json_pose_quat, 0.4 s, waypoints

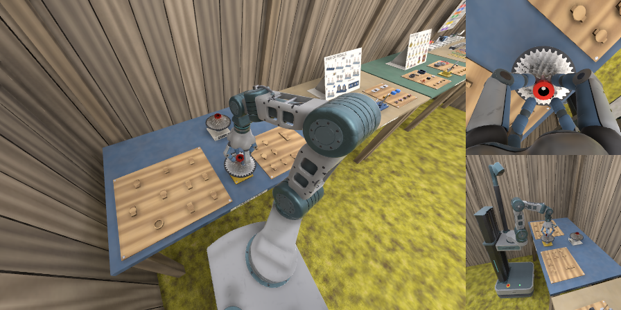R 438 -27 126, 0 0 -100, -100 -7 0, 48, tips 0 -33 157, 33 0 157, 0 33 157, -33 0 157. Base. Camera 14 140 673, 62 -19 -76, -30 -95 0
{"arm": {"position": [0.438, -0.027, 0.126], "rotation": [0.001, -0.732, 0.681, -0.001], "gripper": 0.048, "thumb": [0.000, -0.033, 0.157], "index": [0.033, 0.000, 0.157], "middle": [0.000, 0.033, 0.157], "ring": [-0.033, 0.000, 0.157]}, "base": [0.000, 0.000, 0.000]}

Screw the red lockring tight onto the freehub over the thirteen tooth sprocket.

{"arm": {"position": [0.438, -0.027, 0.127], "rotation": [0.000, -0.745, 0.667, 0.000], "gripper": 0.046, "thumb": [0.000, -0.031, 0.157], "index": [0.030, 0.000, 0.157], "middle": [0.000, 0.031, 0.157], "ring": [-0.031, 0.000, 0.157]}}
